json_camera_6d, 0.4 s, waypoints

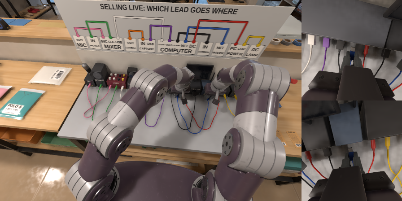R 338 -18 794, 2 39 92, 99 8 -6, 14. L 161 -33 806, 4 34 94, 99 7 -7, 14. Base. Camera 651, 0 -62 -79
{"right": {"position": [0.338, -0.018, 0.794], "rotation": [0.098, -0.916, 0.390, 0.995, 0.080, -0.060], "gripper": 0.014}, "left": {"position": [0.161, -0.033, 0.806], "rotation": [0.094, -0.938, 0.333, 0.995, 0.074, -0.070], "gripper": 0.014}, "base": [0.000, 0.000, 0.000]}

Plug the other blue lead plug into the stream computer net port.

{"right": {"position": [0.341, -0.028, 0.803], "rotation": [0.097, -0.916, 0.390, 0.995, 0.080, -0.060], "gripper": 0.000}, "left": {"position": [0.164, -0.044, 0.815], "rotation": [0.105, -0.934, 0.342, 0.994, 0.087, -0.069], "gripper": 0.000}, "base": [0.000, 0.000, 0.000]}
